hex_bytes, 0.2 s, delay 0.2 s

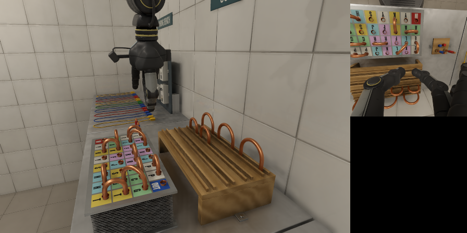R -81 152 591, -4 99 14, -27 -14 95, 15, tips 0 -20 176, 30 124 157, 0 18 179, -30 122 159. Camera 382, -1 32 95, 100 2 0

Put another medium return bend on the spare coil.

74E816819834833647E5C800800800800800800800800800800800800
